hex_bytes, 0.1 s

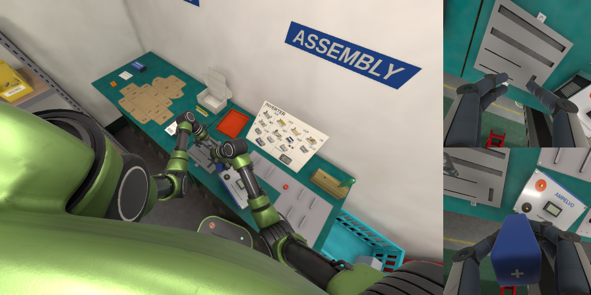R -7 776 329, 3 100 0, 93 -2 -36, 36, tips 0 -27 144, 12 26 146, -12 26 146. L -111 867 494, 1 100 -1, 95 -1 -31, 30, tips 0 24 146, 12 -23 146, -12 -23 146. Base. Camera 1015, 0 87 49, 100 0 0

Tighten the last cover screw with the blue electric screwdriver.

78D8A8803800800800D63800800800800800800800800800800800800800800800C23800800800800800800800800800800800800
